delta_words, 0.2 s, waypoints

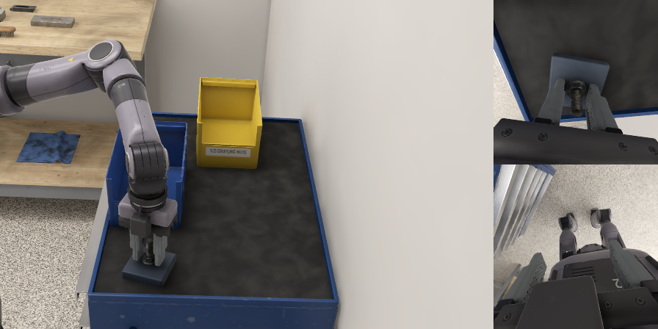R -484 614 889, 0 100 0, -68 0 -73, 94. L -125 817 900, 0 100 -1, 97 -1 -26, 33. Camera 858, 4 55 83, 100 -7 0

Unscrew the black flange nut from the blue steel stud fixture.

R right 0 L right 1 tipaway 0
